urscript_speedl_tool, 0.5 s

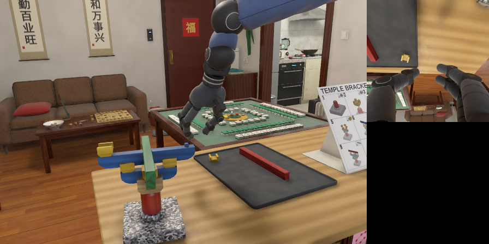R 36 273 856, -24 91 35, -91 -8 -41, 39, tips 0 -32 176, 15 30 178, -15 30 178. Base. Camera 430, -1 27 96, 100 4 0

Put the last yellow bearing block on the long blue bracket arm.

speedl(in_tool([-0.036, -0.121, 0.086, 0.20, 0.49, 0.48]), a=5)
rq_move(189)
set_thumb([0.000, 0.000, 0.000])
set_index([0.000, 0.000, 0.000])
set_middle([0.000, 0.000, 0.000])
set_base([0.000, 0.000, 0.000])
